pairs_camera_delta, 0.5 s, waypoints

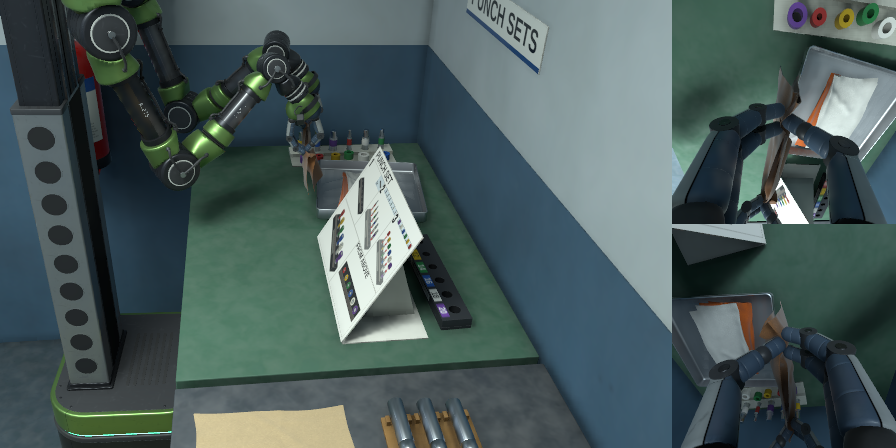R -83 -202 1812, 1 85 53, -100 3 -3, 0, tips 0 -7 143, 12 6 144, -12 6 144. L -89 -294 1963, 1 85 53, 99 -10 14, 0, tips 0 7 142, 12 -7 144, -12 -7 144. Base. Camera 1798, 4 -85 -52

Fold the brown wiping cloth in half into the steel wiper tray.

R: position x=+54 y=-18 z=+29 rotation rx=+0.1 ry=+1.8 rz=-2.0 thumb thumb_x=+0 thumb_y=+16 thumb_z=-8 index index_x=+0 index_y=-13 index_z=-6 middle middle_x=+0 middle_y=-11 middle_z=-5 | L: position x=+60 y=-17 z=+28 rotation rx=+0.2 ry=+0.0 rz=-0.7 thumb thumb_x=+0 thumb_y=-15 thumb_z=-8 index index_x=+0 index_y=+11 index_z=-5 middle middle_x=+0 middle_y=+12 middle_z=-5 | base forward=+0 left=-1 turn_left=+0.0
